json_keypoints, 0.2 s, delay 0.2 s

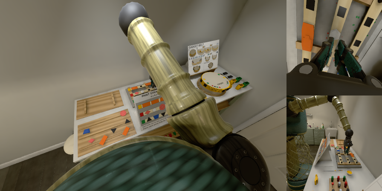R 736 -469 93, -1 1 -100, -100 8 1, 14. Base. Head -27 50. Camera 121 -38 818, 58 -29 -76, -45 -89 0
{"arm": {"points": [737.4, -470.2, 213.2, 753.4, -470.9, 93.0, 719.3, -468.1, 93.3]}, "base": [0.0, 0.0, 0.000], "head": [-0.470, 0.868]}

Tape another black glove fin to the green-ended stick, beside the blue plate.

{"arm": {"points": [732.5, -429.5, 216.4, 766.8, -431.6, 96.0, 695.9, -425.9, 96.7]}}
